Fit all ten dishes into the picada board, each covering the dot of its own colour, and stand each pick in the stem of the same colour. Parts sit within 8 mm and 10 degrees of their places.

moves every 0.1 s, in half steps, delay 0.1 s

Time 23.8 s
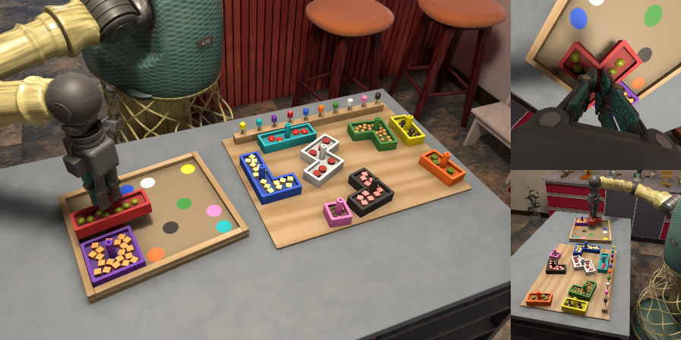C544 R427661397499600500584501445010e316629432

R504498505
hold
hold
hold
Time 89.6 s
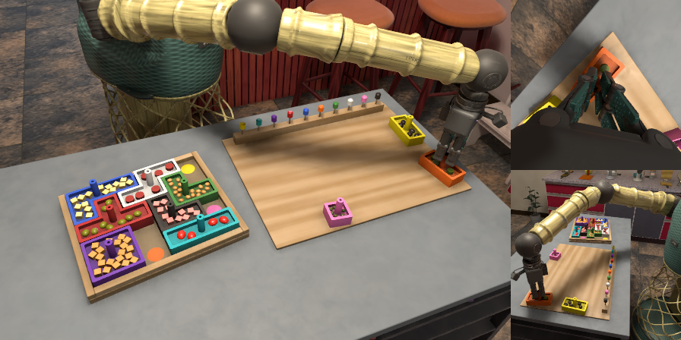C544 R618672446498600499440499420009e501593452

hold
R501486502
R501470502
R497440499e491476499
R492420497
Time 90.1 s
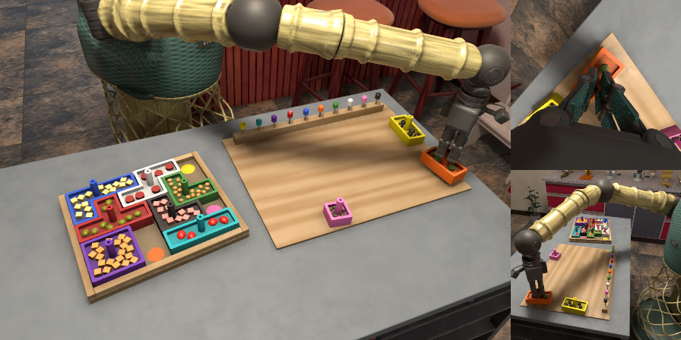C544 R618668447498600499440499420009e501592453

R480416493
R468428491
R448456482e448460461
R427482473e429468442
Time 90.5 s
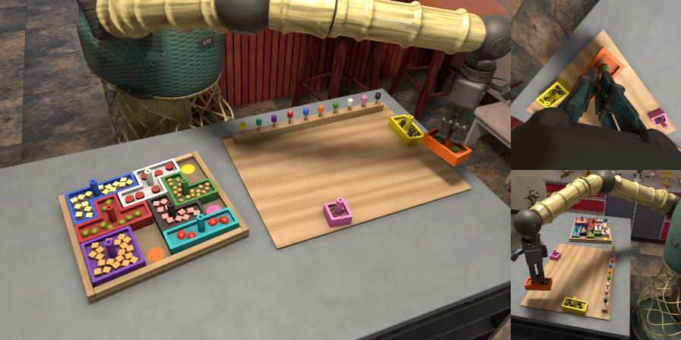C544 R613652445499600499440499420009e496583451

R403496463e410466431
R388498457503502501500e396462429
R377498457e386464429
R377498457e383470435
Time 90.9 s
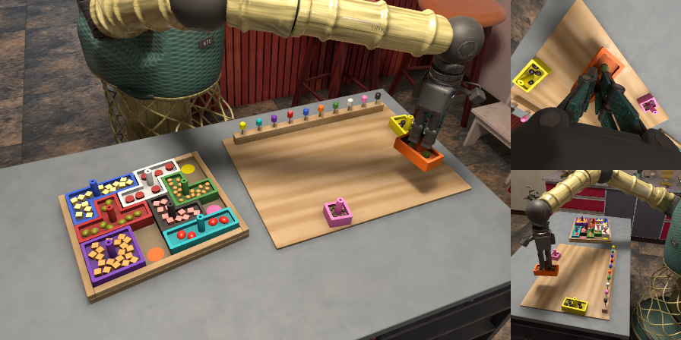C544 R592651437499600500439499420009e477575437

R376500455e384478441
R378498454e382482448
R374498455501502502500e380486453
R374498455e380488459
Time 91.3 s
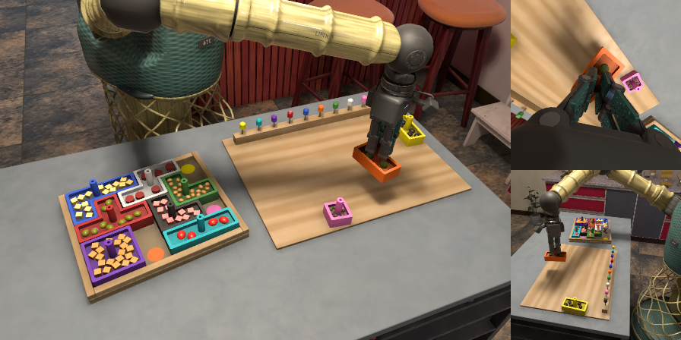C544 R566651427499600500439500421009e452569424

R376500455e380494464
R378498454e380498470
R376500453e378504475
R374498454e377510478
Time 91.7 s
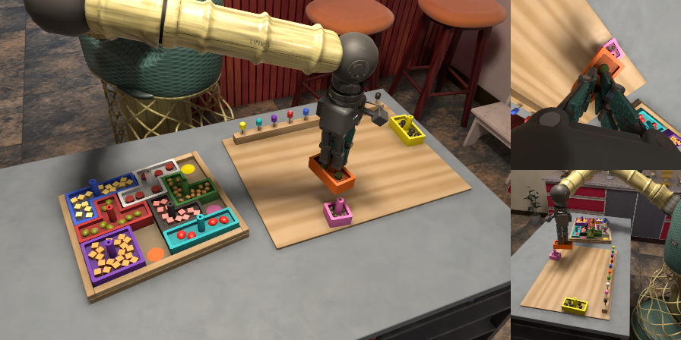C544 R539651418499600500439500421009e426568416

R376498455501502502500e377514483
R376498455e377518489
R376500455e377522495
R376500455e377528500
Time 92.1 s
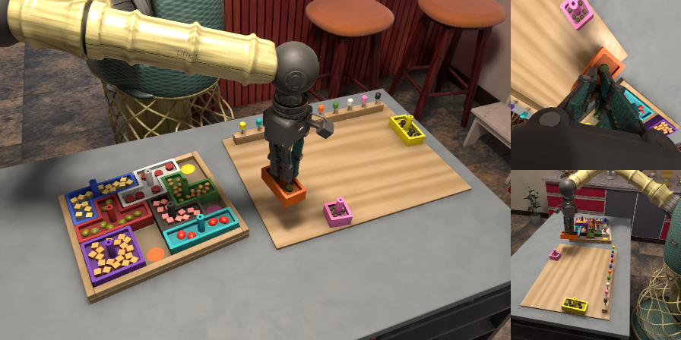C544 R513651408499600501438500421009e399570412

R376498455499502503500e379536503
R376498455e378542508
R374498455e380548513
R374500454e382556517
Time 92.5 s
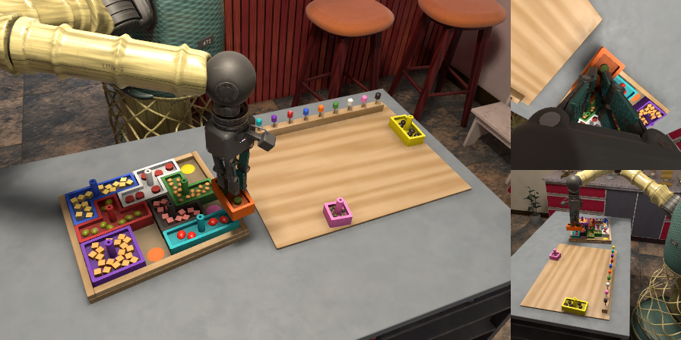C544 R487651399499600500438500422009e372578412

R376500455e388562521
R381500455e396566524
R394502461
R412506468
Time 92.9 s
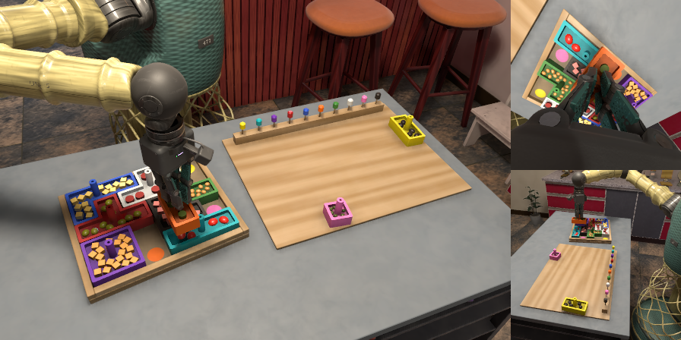C544 R461651389499600501438500422009e347592417

R437526478499502503500
R461544488
R482544492
R495532498
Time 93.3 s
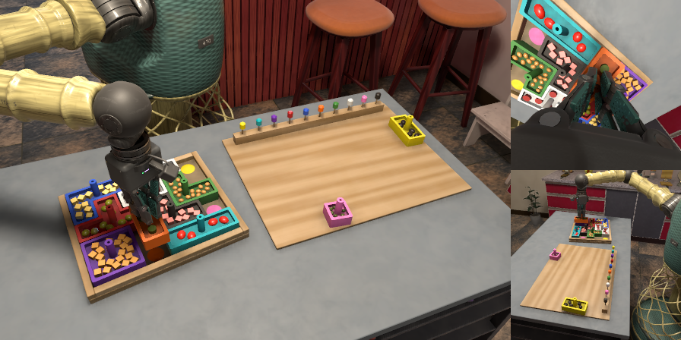C544 R449658385499600500437499422009e336602420

R498518501
R501506502
hold
R501498502
